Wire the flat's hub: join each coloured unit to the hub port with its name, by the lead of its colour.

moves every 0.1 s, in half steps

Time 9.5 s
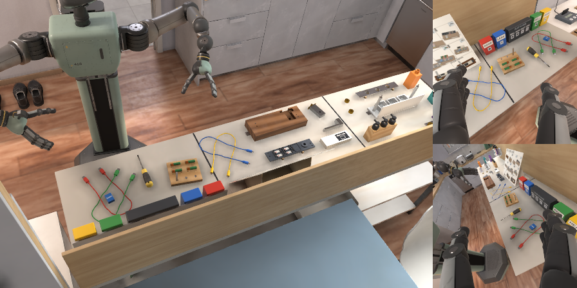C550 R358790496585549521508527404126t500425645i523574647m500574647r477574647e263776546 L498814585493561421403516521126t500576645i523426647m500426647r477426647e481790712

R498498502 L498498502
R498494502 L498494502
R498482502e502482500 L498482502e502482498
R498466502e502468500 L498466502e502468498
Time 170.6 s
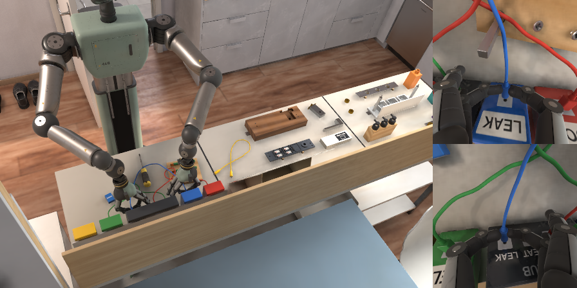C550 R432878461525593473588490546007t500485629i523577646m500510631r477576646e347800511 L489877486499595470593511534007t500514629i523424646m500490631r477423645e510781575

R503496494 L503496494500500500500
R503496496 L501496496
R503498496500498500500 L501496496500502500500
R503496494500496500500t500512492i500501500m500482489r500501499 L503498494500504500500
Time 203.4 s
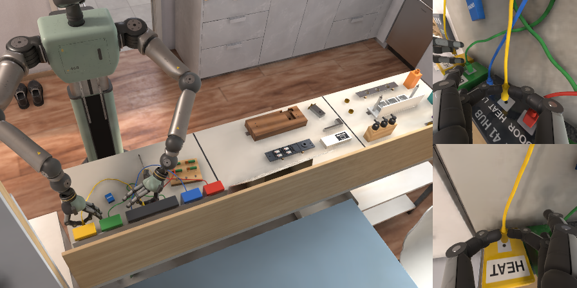C550 R384878443525594476587489547007t500486629i523574646m500510631r477574647e308776494 L441876468452571448571566525006t500514629i523422645m500490631r477422645e487791574

Ri500502499r500502499 L498506500
R502498500
hold
Ri500502499r500502499
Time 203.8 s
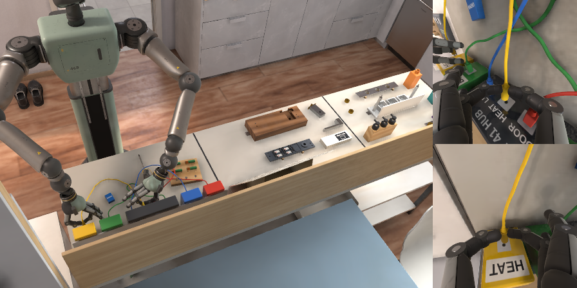C550 R385878443525594476587489547007t500486629i523575646m500510631r477576646e308776494 L441876468452571448571566525006t500514629i523422645m500490631r477422645e487791574

hold
hold
R503502492502502502500 L501508494505506505500
R504504483504504501500 L506508485507512509500
R506502485504502501500 L508508483505510509500
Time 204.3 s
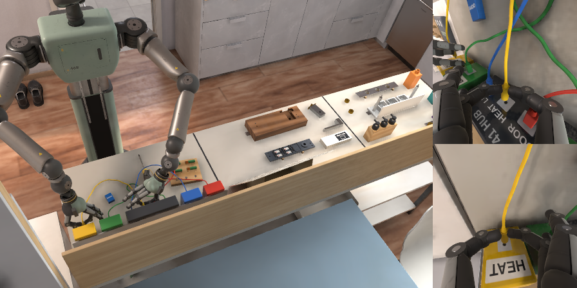C550 R385878442524594477588489546007t500486629i523577645m500510631r477577645e311776494 L441876467449571452570567525006t500514629i523422645m500490631r477422645e485791571

R504502487 L508506483
R507500489 L508504481
R505502489 L509504479
R505502489500498500500 L509504477496506502500
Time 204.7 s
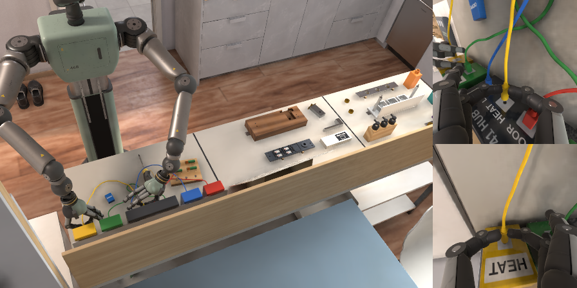C550 R386878440524595477588489546007t500486629i523577645m500510631r477577645e314777494 L442876466448572453569567527006t500513629i523422645m500490631r477422645e483791569

R505502491500496500500 L509502475494510501500
R507500489500494500500t500511492i500501500m500483489 L509500475492514501500
R507500489500494498500t500513491m500480487 L509498475492514501500
R507498489500496498500t500515490m500477484 L507498477
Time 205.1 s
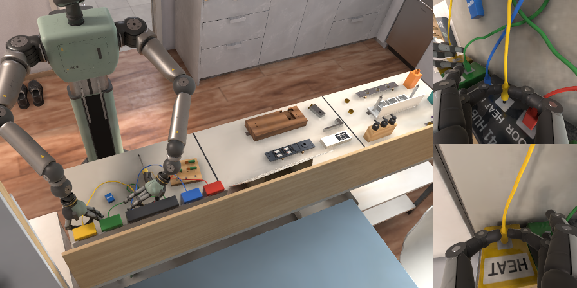C550 R386878439525595478586489549007t500485628i523578645m500510631r477577645e315777494 L442877465447571454570568524006t500513629i523422645m500490631r477422645e482792568

Rt500517488m500474481 L507498479494510501500
Rt500519486m500472478
Rt500521484m500470475
hold
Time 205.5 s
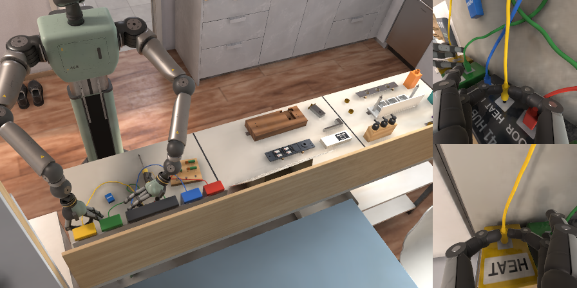C550 R386878438525595479586489550007t500486629i523578645m500510631r477577645e315777494 L442877465447571453570568523006t500513629i523422645m500490631r477422645e482792568

R509498489500496500500
R510498485498494500500
R512496482498496498500
R514494480
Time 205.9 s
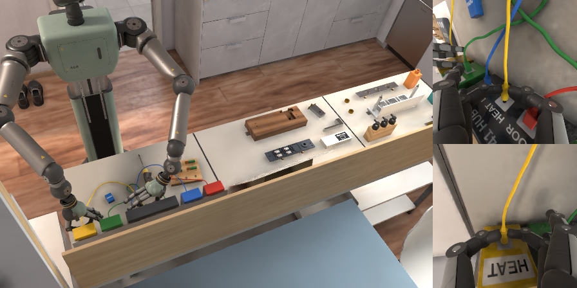C550 R386879438525595479585489552007t500486629i523578645m500510631r477577645e316777494 L442877465447571453570568523006t500513629i523422645m500490631r477422645e482792568

R515492478t500520485m500469473
R515490476
R513492476
R515492474
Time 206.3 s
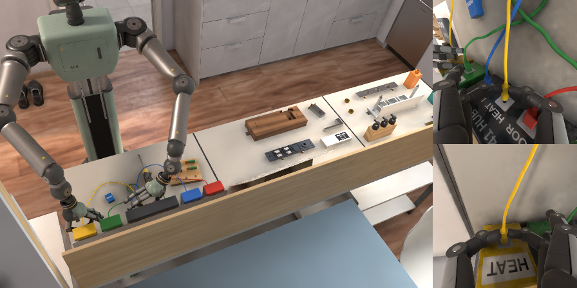C550 R387878437525595480585489552007t500486629i523578645m500510631r477577645e318778494 L442877465447570453570568523006t500514629i523422645m500490631r477422645e481792568

R515492474
hold
R515492474
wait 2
L506498483498508498500
L504500487
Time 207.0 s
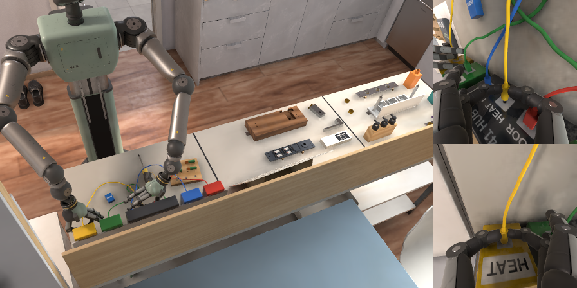C550 R387878437525595480585489552007t500486629i523578645m500510631r477577645e318778494 L442877465447570453570568523006t500514629i523422645m500490631r477422645e481792568

L503500492500506500500
L500498498
L497500504
L493500511
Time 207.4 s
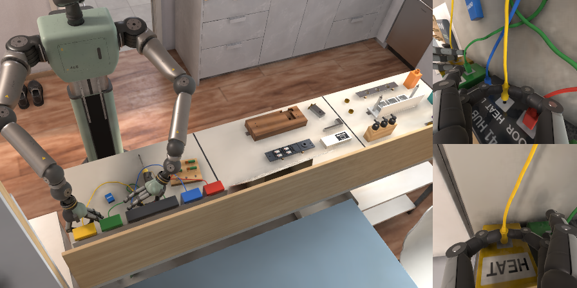C550 R387879437525595480585489552007t500486629i523578645m500510630r477577645e318778494 L442877466447571454570567522006t500514629i523422645m500490631r477422645e483792569

hold
Lt500480486m500531474r500501500
Lt500482487i500501500m500529477
Lm500530477
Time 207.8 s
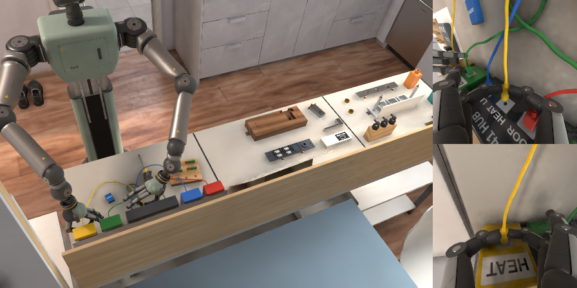C550 R387879437525595480585489552007t500486629i523578645m500510630r477577645e318778494 L442877467446571455571567521006t500514629i523423645m500490631r477423646e483791569

Lt500479484m500533472
L502502498504496501500i500499500
L503502494506494503500r500499500
L505502491
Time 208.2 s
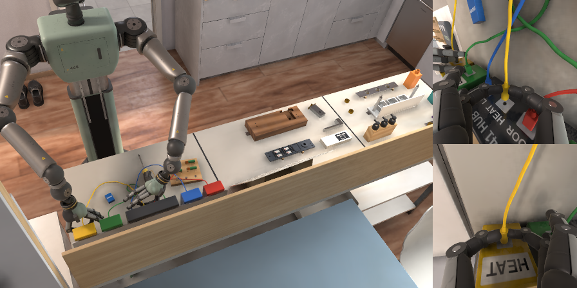C550 R387879437525595480585489552007t500486629i523578645m500510630r477577645e318778494 L442877467446571455570568524006t500514629i523422645m500490632r477423645e483791568

L507502489t500480486m500531475
L506502487t500479484m500533471
L508502485
R515492476498500498500 L510500483498502500500
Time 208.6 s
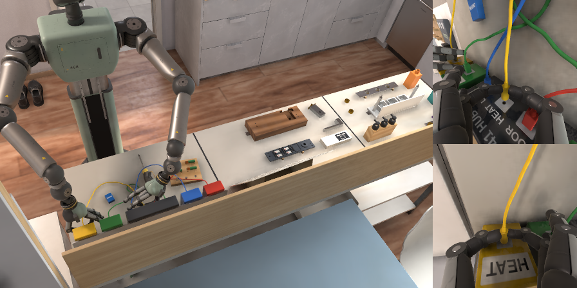C550 R387879437525595480585489552007t500486629i523578645m500510630r477577645e318778494 L442877466446572455569568526006t500514629i523422645m500490632r477422645e481792567

L510500481496506500500
L510500481494508499500
L510498481494508497500
L510498481
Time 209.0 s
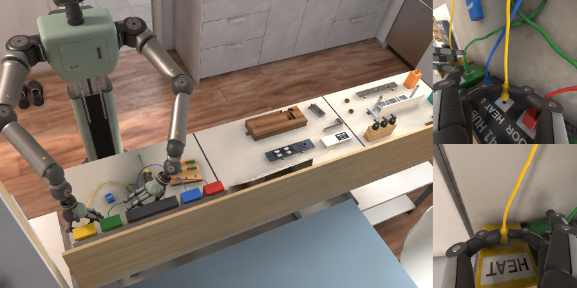C550 R387879437525595480584489552007t500486629i523578645m500510630r477577645e319778495 L442877465446572455570567523006t500514629i523422645m500490632r477422645e481792567

L510498481496506500500
hold
hold
L511496476494512499500
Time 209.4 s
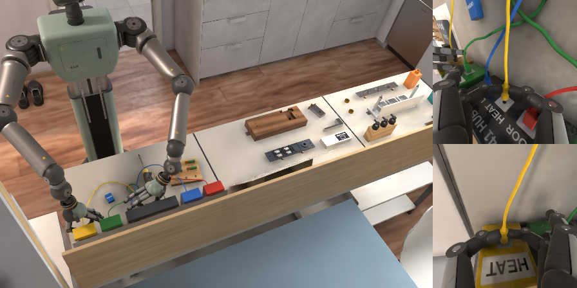C550 R387879437525595480584489552007t500486629i523578645m500510630r477577645e319778495 L442877465446571455570567523006t500514629i523422645m500490632r477422645e481792567

L513496472492518499500
L512494470492516499500
L516492466
L517492462
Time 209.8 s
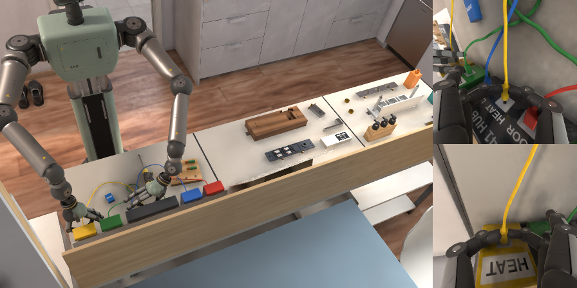C550 R387878437525595480584489552007t500486629i523578645m500510630r477577645e319778495 L442877465445571456571568520006t500514629i523422645m500490632r477422645e480792566

L519490457
L519490455
L520490453
hold
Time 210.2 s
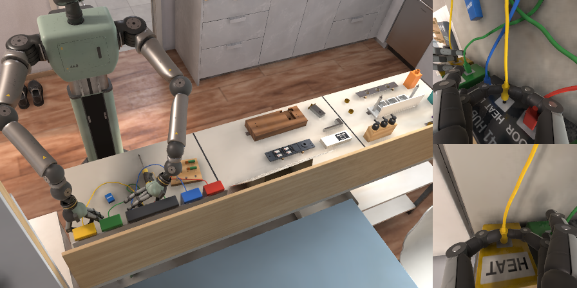C550 R387878437525595480584489552007t500486629i523578645m500510631r477577645e319778495 L443877465446571455570568521006t500514629i523422645m500490632r477422645e479793565

R515494476
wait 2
L515494472494514497500
L509498489496512499500
L504502498
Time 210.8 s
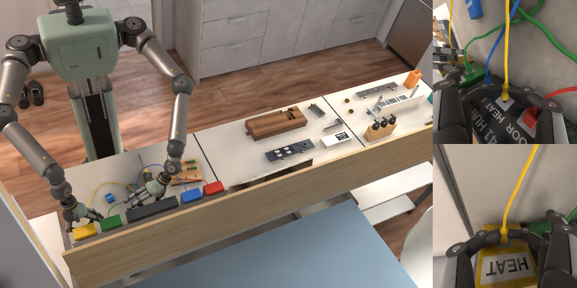C550 R387878437525595480584489552007t500486629i523578645m500510630r477577645e319778494 L443877465446570454570568521006t500514629i523422645m500490632r477422645e481793567

L500502504500512498500
L499502508
L495502511
L497502508
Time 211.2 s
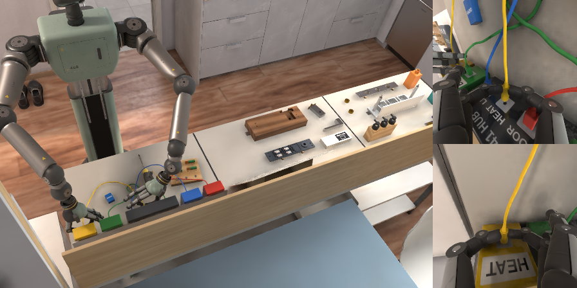C550 R387879437525595481584489553007t500486628i523578645m500510630r477577645e318778494 L442877467445571456572567519006t500514629i523422645m500490632r477422645e483792568

Lt500480486m500531475r500501500
Lt500479484m500533471
hold
R511492476 Lr500499500
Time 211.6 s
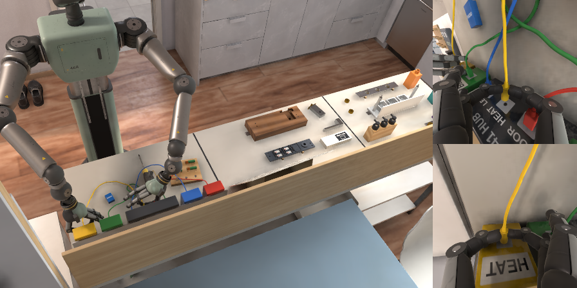C550 R387879437525595481584489553007t500486629i523578645m500510630r477577645e318777494 L442877467444571457572567517006t500514629i523422645m500490632r477423646e482791568

R508494485
R503496494t500515490m500475482 L502504502
R500498500t500506497m500490495 L502504502
R497498504t500499500m500499500
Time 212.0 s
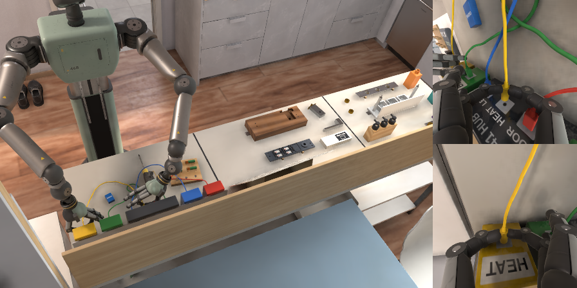C550 R387878437526594479584489553007t500485629i523578645m500510630r477577645e316777494 L442877467444571457572567518006t500513629i523422645m500490632r477422645e483791568

Rm500500501
R498500502m500501500
Rt500499500
Rt500497500m500502500
Rt500493500i500508496m500507500r500509496
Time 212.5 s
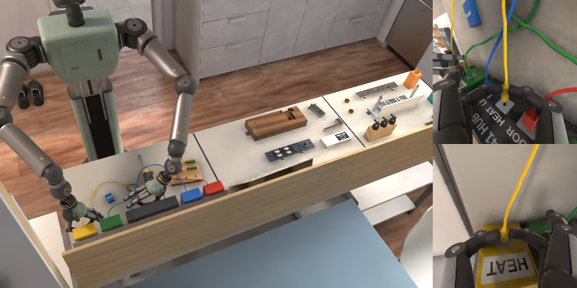C550 R387878437526594479584488552011t500484629i523578645m500513631r477577645e315777494 L442877467445571457572567518006t500513629i523422645m500490632r477422646e483791569

Rt500492500i500516491m500510499r500517491
R497492504t500496500i500519488r500516491 L497496510
R495480509i500515490m500503500r500513491 L493486521502498500500
R490462517i500510492r500512491 L482470536503494496500
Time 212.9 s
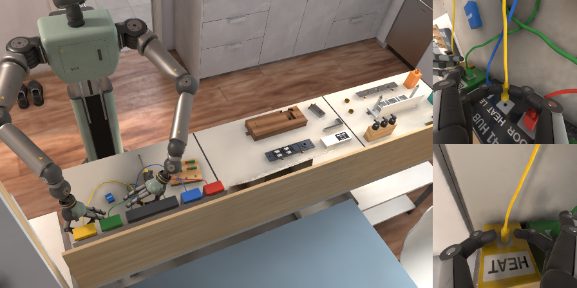C550 R386877438526594479584489552026t500478629i523596634m500521630r477594636e313776494 L442876468445572457573566519006t500514629i523422645m500490632r477422646e485790570

R479446525i500506495 L472452552507490489500e536462530
R468426534498500500500m500499500r500505496 L469436560510486483500e533448526
R461418541496500499500i500502498 L462436565515484478500e520448512
R453420544491500495500 L456452566519480473500e503454494
